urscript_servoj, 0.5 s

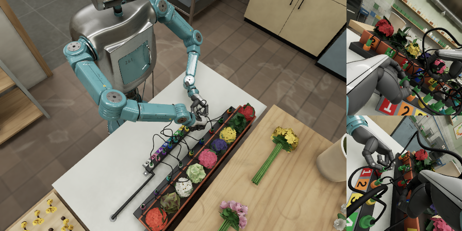R joints 99 17 -113 73 95 -32 -6, 593 -26 949, 12 -7 -99, 50 87 0, 0, tips 18 38 107, 19 50 108, 6 45 63. L joints 39 36 -71 97 134 30 -1, 543 50 916, 41 -88 -22, -90 -43 2, 2, tips 18 -34 107, 19 -57 109, 6 -45 63. Torso joints 337. Base. Camera 790 -506 1945, -30 40 -87, 74 67 5
servoj([1.7200, 0.2999, -1.9791, 1.2767, 1.6533, -0.5532, -0.0988]) # right
rq_move(255) # right
set_thumb([0.018, 0.038, 0.107]) # right
set_index([0.019, 0.050, 0.108]) # right
set_middle([0.006, 0.045, 0.063]) # right
servoj([0.6798, 0.6309, -1.2366, 1.6867, 2.3440, 0.5207, -0.0231]) # left
rq_move(251) # left
set_thumb([0.018, -0.034, 0.107]) # left
set_index([0.019, -0.057, 0.109]) # left
set_middle([0.006, -0.045, 0.063]) # left
set_torso([0.337])
set_base([0.000, 0.000, 0.0000])

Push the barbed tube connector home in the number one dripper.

servoj([1.7198, 0.2977, -1.9778, 1.2731, 1.6556, -0.5554, -0.1013]) # right
set_thumb([0.020, 0.057, 0.095]) # right
set_index([0.023, 0.034, 0.095]) # right
servoj([0.6484, 0.6413, -1.2193, 1.6679, 2.2935, 0.4968, 0.0150]) # left
rq_move(255) # left
set_thumb([0.019, -0.052, 0.096]) # left
set_index([0.022, -0.040, 0.097]) # left
set_base([0.000, 0.000, 0.0004])
